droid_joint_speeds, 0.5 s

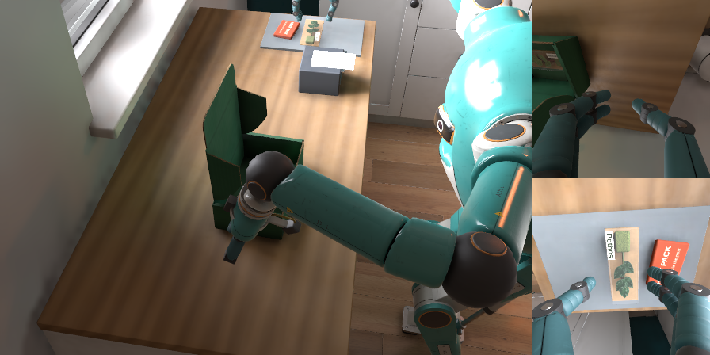R joints 113 100 -99 76 109 -78 -2, 497 -566 68, 0 1 -100, 100 0 0, 72, tips 0 -45 146, 12 44 147, -12 44 147. L joints 97 103 -62 105 106 -69 -68, 536 378 152, 32 -20 -93, 11 98 -17, 29, tips 0 24 145, 12 -22 146, -12 -23 146. Torso joints 367. Base. Camera 363 1001 951, 13 -70 -71, -99 -17 -1

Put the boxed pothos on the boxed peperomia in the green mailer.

[-0.15, -0.04, -0.03, 0.01, 0.03, 0.19, -0.01, 0.46, 0.000, -0.001, 0.000, 0.000, -0.002, 0.000, 0.000, -0.002, 0.000, 0.00, 0.00, 0.00, 0.00, 0.00, 0.00, 0.00, 0.76, 0.000, 0.000, 0.000, 0.000, 0.000, 0.000, 0.000, 0.000, 0.000, 0.000, 0.000, 0.000, 0.000]
